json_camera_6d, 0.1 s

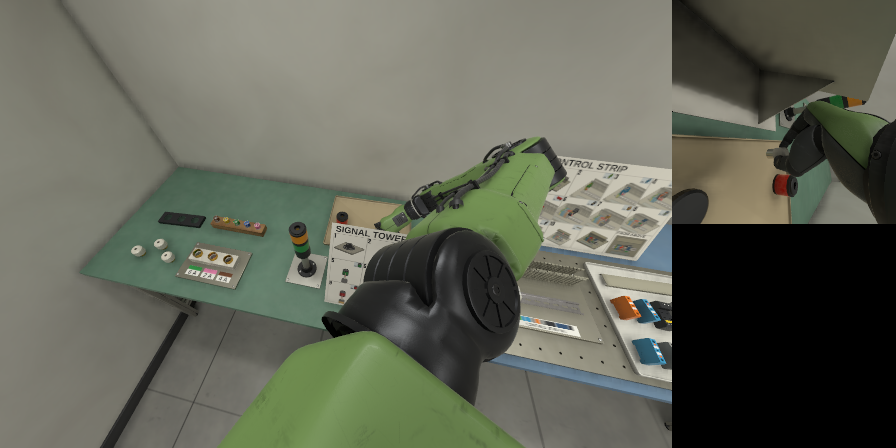R 158 26 815, -36 19 92, -75 52 -40, 3, tips 15 34 124, 16 60 125, 7 44 63, -10 42 56. Base. Head -52 54. Camera 790, 0 -59 -81
{"arm": {"position": [0.158, 0.026, 0.815], "rotation": [0.555, 0.831, 0.045, -0.752, 0.524, -0.400], "gripper": 0.003, "thumb": [0.015, 0.034, 0.124], "index": [0.016, 0.060, 0.125], "middle": [0.007, 0.044, 0.063], "ring": [-0.010, 0.042, 0.056]}, "base": [0.000, 0.000, 0.000], "head": [-0.909, 0.942]}

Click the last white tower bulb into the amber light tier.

{"arm": {"position": [0.158, 0.009, 0.792], "rotation": [0.555, 0.831, 0.045, -0.752, 0.524, -0.400], "gripper": 0.000, "thumb": [0.017, 0.050, 0.117], "index": [0.019, 0.043, 0.119], "middle": [0.007, 0.044, 0.063], "ring": [-0.010, 0.042, 0.056]}, "base": [0.000, 0.000, 0.000], "head": [-0.906, 0.942]}
